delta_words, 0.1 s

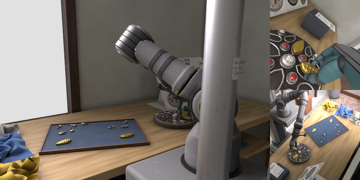R 217 325 1001, -4 99 14, 89 -3 45, 12, tips 13 23 105, 13 58 105, 5 37 58. Base. Camera 373, 0 21 98, 100 0 0

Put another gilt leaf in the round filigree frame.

R right 0 close 12t499504499i500496499m500500499 B500500500
